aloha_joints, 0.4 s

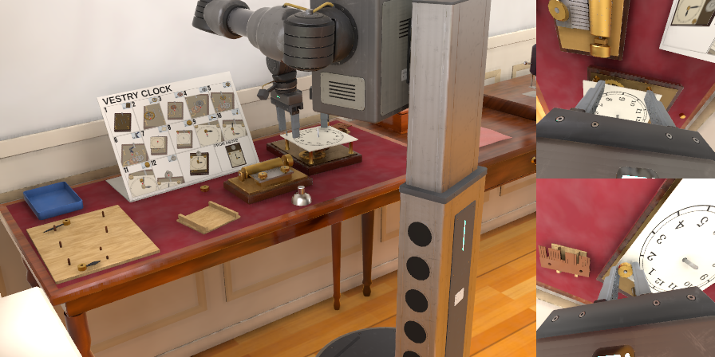R joints 89 38 -111 120 -72 -12 141, 423 -254 90, 0 0 -100, -49 87 0, 24. L joints 94 -10 -110 96 -65 2 85, 414 -70 119, -1 -6 -100, 93 -36 1, 70. Torso joints 765. Base. Camera -760 1301 738, 62 -68 -39, -75 -66 -5
[1.648, -0.174, -1.924, 1.671, -1.139, 0.032, 1.476, 0.64, 1.549, 0.664, -1.933, 2.102, -1.254, -0.205, 2.469, 0.22, 0.765, 0.000, 0.000, 0.000]

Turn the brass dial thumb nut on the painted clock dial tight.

[1.642, -0.175, -1.928, 1.665, -1.136, 0.028, 1.472, 0.64, 1.571, 0.647, -1.978, 2.098, -1.226, -0.206, 1.695, 0.35, 0.768, 0.000, 0.000, 0.000]
